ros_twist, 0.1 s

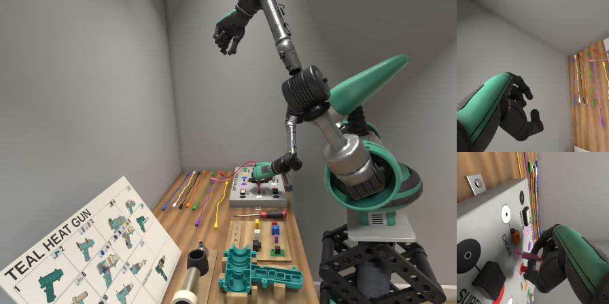R 446 -107 62, 37 -64 -67, 90 42 9, 1, tips 18 34 107, 19 56 108, 6 44 66, -10 42 59, -22 40 53. L 477 136 598, 34 20 -92, -72 68 -12, 11, tips 18 -28 106, 18 -66 108, 6 -43 75, -10 -40 66, -21 -39 60. Base. Camera 126 1005 536, 37 -89 -27, -93 -37 -5

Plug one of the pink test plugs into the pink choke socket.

right_twist: {linear: {x: -0.011, y: 0.019, z: 0.000}, angular: {x: 0.00, y: 0.00, z: 0.00}}
right_gripper: {position: 0.000}
right_thumb: {thumb_x: 0.000, thumb_y: 0.000, thumb_z: 0.000}
right_index: {index_x: 0.000, index_y: 0.000, index_z: 0.000}
right_middle: {middle_x: 0.000, middle_y: 0.000, middle_z: 0.000}
right_ring: {ring_x: 0.000, ring_y: 0.000, ring_z: 0.000}
right_little: {little_x: 0.000, little_y: 0.000, little_z: 0.000}
left_twist: {linear: {x: 0.000, y: 0.000, z: 0.000}, angular: {x: 0.00, y: 0.00, z: 0.00}}
left_gripper: {position: 0.011}
left_thumb: {thumb_x: 0.000, thumb_y: 0.000, thumb_z: 0.000}
left_index: {index_x: 0.000, index_y: 0.000, index_z: 0.000}
left_middle: {middle_x: 0.000, middle_y: 0.000, middle_z: 0.000}
left_ring: {ring_x: 0.000, ring_y: 0.000, ring_z: 0.000}
left_little: {little_x: 0.000, little_y: 0.000, little_z: 0.000}
cmd_vel: {linear: {x: 0.000, y: 0.000}, angular: {z: 0.00}}
